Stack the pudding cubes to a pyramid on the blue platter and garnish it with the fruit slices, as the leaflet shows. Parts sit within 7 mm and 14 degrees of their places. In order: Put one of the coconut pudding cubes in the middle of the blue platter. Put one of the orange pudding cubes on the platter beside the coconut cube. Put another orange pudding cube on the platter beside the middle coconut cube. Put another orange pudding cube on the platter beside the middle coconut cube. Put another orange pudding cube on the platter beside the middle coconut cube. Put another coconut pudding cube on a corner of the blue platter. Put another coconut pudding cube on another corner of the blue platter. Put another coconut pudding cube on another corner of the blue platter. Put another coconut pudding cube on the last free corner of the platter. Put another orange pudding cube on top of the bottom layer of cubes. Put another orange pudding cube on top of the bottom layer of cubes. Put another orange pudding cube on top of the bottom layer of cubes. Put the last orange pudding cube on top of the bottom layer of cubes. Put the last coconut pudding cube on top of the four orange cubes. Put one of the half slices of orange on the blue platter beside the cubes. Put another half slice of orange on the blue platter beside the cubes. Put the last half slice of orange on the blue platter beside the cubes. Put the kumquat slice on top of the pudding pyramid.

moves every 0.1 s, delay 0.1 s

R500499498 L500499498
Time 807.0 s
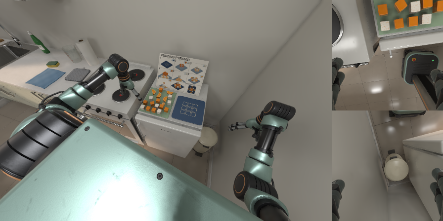C556 R615649315500600500412500548126t500425646i512574647m488574647e579616248 L448634371500600500588500452126t500575645i512426647m488426647e398588310 E529556

B501502501
B503508505
B506516510
B510525514
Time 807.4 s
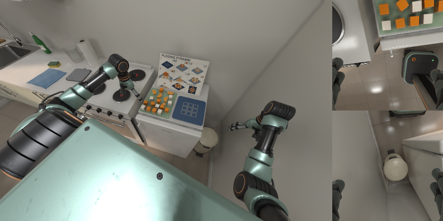C556 R614649315499600500412500548126t500425646i512574647m488574647e577616250 L448633372500600500588500452126t500575645i512426647m488426647e397588312 E529556

R497499503 B513533519
B516541523
B518547527
B520552530
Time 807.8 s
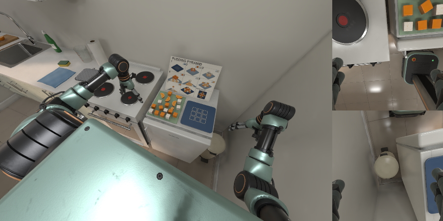C556 R615649315500600500412500548126t500425646i512574647m488574647e578616249 L448634371500600500588500452126t500575645i512426647m488426647e398588310 E529556

B521558534
B523563537
L498499499 B525567539
B525569540
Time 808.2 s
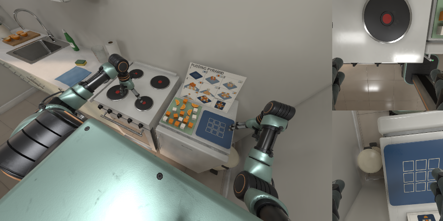C556 R615649315500600500412500548126t500425646i512574647m488574647e578616249 L448633372500600500588500452126t500575645i512426647m488426647e397588311 E529556

B525568540
B525568540
B526569540
B524567538
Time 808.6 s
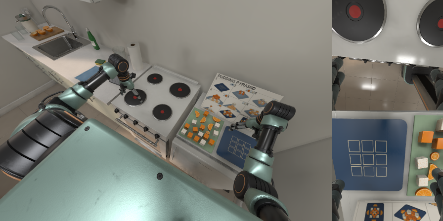C556 R615649315500600500412500548126t500425646i512574647m488574647e578616248 L448634371500600500588500452126t500575645i512426647m488426647e397587310 E529556

B523561536
B522558534
B520554532
B518548527
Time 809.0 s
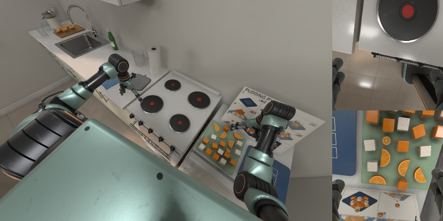C556 R615649314500600499412500548126t500425646i512574647m488574647e579616248 L448634371500600500588500452126t500575645i512426647m488426647e398588310 E529556

B515539523
B513532519
B509525515
B507517510
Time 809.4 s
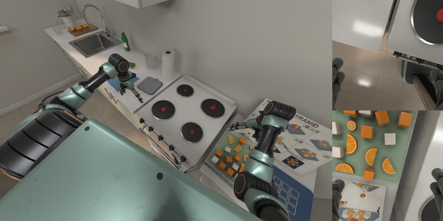C556 R615649314500600499412500548126t500425646i512574647m488574647e580616247 L449634371500600500588500452126t500575645i512426647m488426647e399588309 E529556

B503508505
hold
hold
R501499497
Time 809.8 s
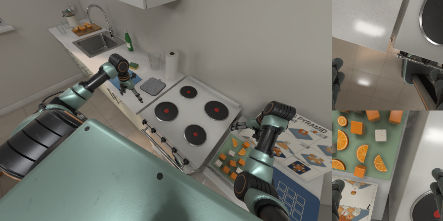C556 R615649314500600500412500548126t500425646i512574647m488574647e579616248 L448634371500600500588500452126t500575645i512426647m488426647e398588310 E529556

hold
hold
hold
hold
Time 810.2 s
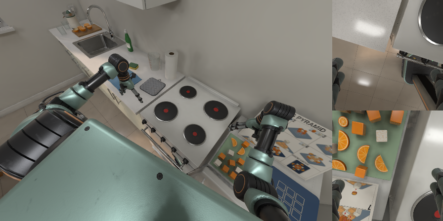C556 R615649315500600500412500548126t500425646i512574647m488574647e579616248 L448634371500600500588500452126t500575645i512426647m488426647e398588310 E529556

hold
hold
E496500
E478499
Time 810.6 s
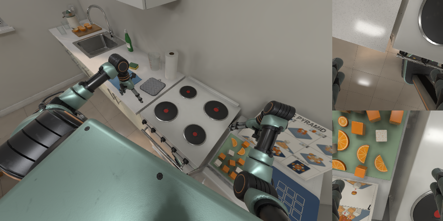C556 R615649315500600500412500548126t500425646i512574647m488574647e579616249 L448634371500600500588500452126t500575645i512426647m488426647e398588310 E529556

E448498
E413496
E384494
E366494
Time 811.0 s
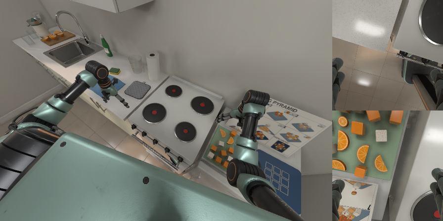C555 R588649343500600500402500521126t500425646i512574647m488574647e572616269 L412634349500600500598500479126t500575645i512426647m488426647e381588277 E512555

E363494
E375494
E403495
E440497
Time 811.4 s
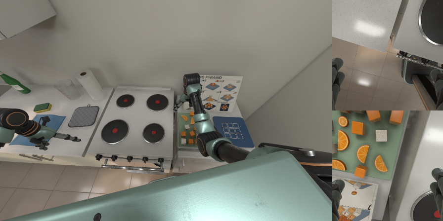C554 R522649370500600500405500468126t500425646i512574647m488574647e546616299 L367634287500600500595500531126t500575645i512426647m488426647e377588208 E482554

hold
hold
hold
hold
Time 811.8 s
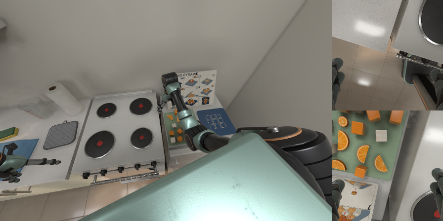C554 R508649371500600500409500459126t500425646i512574647m488574647e539616303 L362634272500600500591500541126t500575645i512426647m488426647e381588196 E476554

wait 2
R508502500500497500500t500504500i500496500m500496500
R516505501500494500500t500512500i500488500m500488500
R529510502501488501500
R541512503501483501500t500510499i500490499m500490499
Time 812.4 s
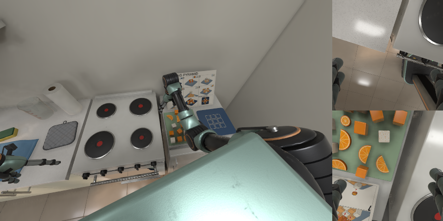C554 R512651372500600500411500454115t500433646i512565647m488565647e545618303 L362634272500600500591500541126t500575645i512426647m488426647e381588196 E476554

R550513502501478501500t500507500i500489500m500489500
R552512501501476500500t500506500i500489500m500489500
R554509499502473500500t500506500i500488500m500488500
R554506497501472500500t500506500i500496500m500496500
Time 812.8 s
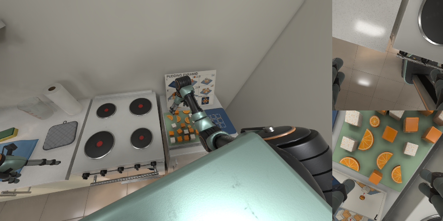C554 R531657373499600501431500428092t500443646i512552647m488552647e565619301 L362634272500600500591500541126t500575645i512426647m488426647e381588195 E476554

R552502494501471500500t500507500i500495500m500495500
R550500493501470499500t500508500
R546496491500470499500t500504501i500492500m500492500
R542493490499470499500t500499500i500499500m500499500
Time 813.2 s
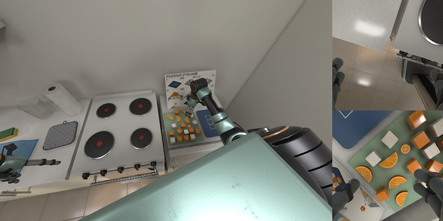C554 R552658371499600502467502406078t500451646i512546647m488546647e588614298 L362634272500600500591500541126t500575645i512426647m488426647e381588196 E476554

R536491490499471499500t500500499i500499500m500499500
R531490490499473499500t500514498i500491499m500491499
R521492491499481500500t500503500i500502500m500502500
R514494493499487500500t500499500
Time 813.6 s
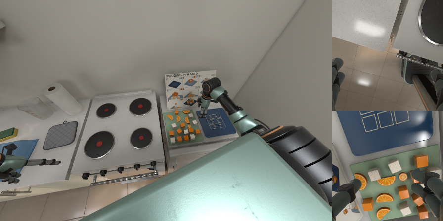C554 R566654367500600501506501400065t500458645i512540646m488540646e604604296 L362634272500600500591500541126t500575645i512426647m488426647e381589196 E476554

R506497496499494500500
hold
hold
hold
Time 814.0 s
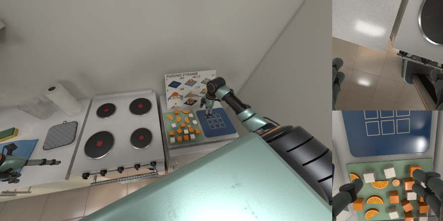C554 R568653366500600500514500401075t500454645i512545647m488545647e606603296 L362634272500600500591500541126t500575645i512426647m488426647e381589196 E476554

hold
R501499499
hold
R502498498
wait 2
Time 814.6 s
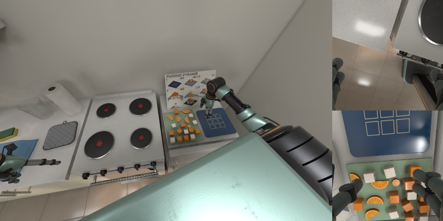C554 R568653366500600500513500401075t500454645i512546647m488546647e607602296 L362634272500600500591500541126t500575645i512426647m488426647e381589196 E476554

hold
R499500499500504500500t500509500i500492500m500492500
R497503498500509500500t500512500i500488500m500488500
R495509498500518500500t500512500i500488500m500488500
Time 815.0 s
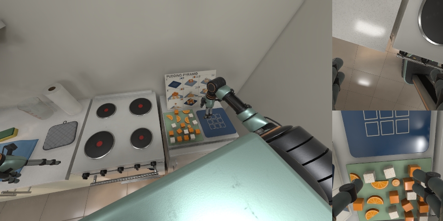C554 R568653366500600500510500400067t500458645i512542647m488542647e606603296 L362634272500600500591500541126t500575645i512426647m488426647e381589196 E476554

R493516497500526500500t500511500i500488500m500488500
R492520497500532500500t500508499i500494499m500494499
R492522496500535500500t500502500i500497500m500497500
R493522497501536500500t500507499i500494499m500494499
